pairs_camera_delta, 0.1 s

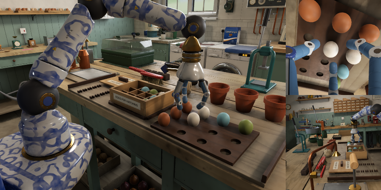R 157 30 712, 1 94 34, 82 -20 53, 58, tips 0 -37 146, 31 18 146, -32 18 146. Base. Camera 386, -2 -93 -36

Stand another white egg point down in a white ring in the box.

position x=+17 y=+8 z=-10 rotation rx=+1.1 ry=+4.9 rz=+1.1 grip=+1 thumb thumb_x=+0 thumb_y=+1 thumb_z=+0 index index_x=+0 index_y=+0 index_z=+0 middle middle_x=+0 middle_y=+0 middle_z=+0 | base forward=+0 left=+0 turn_left=+0.0
